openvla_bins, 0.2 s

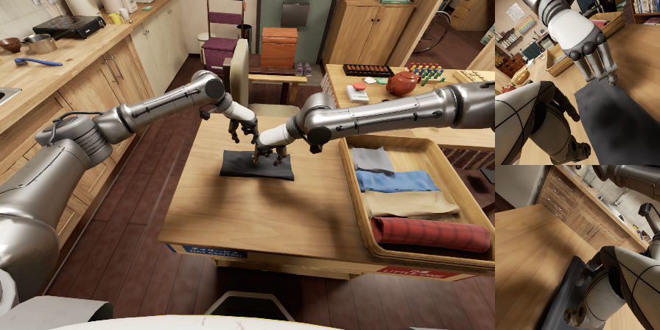R 64 -8 661, -3 59 81, -100 -8 2, 25, tips 14 22 134, 17 80 135, 7 47 80, -11 44 71. L -8 -88 726, 3 63 77, -100 -3 6, 25, tips 14 -22 134, 16 -79 136, 7 -47 80, -11 -43 71. Base. Camera 578, 0 -63 -78

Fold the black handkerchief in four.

124 128 129 128 129 127 62 128 128 128 128 128 128 128 128 128 128 128 128 133 129 129 128 128 128 61 128 128 128 128 128 128 128 128 128 128 128 128 128 128 128
